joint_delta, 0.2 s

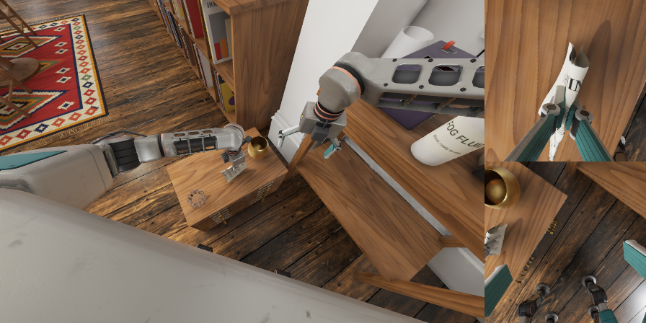R joints 129 24 -107 100 -115 88 -130, 622 -105 647, 0 0 -100, 0 -100 0, 144. L joints 78 23 -75 82 77 -95 42, 609 145 393, 1 1 -100, -69 -72 -1, 2. Torso joints 81. Camera 286 17 1122, 45 12 -89, 27 -96 0

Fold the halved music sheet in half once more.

L502501480530459472555498
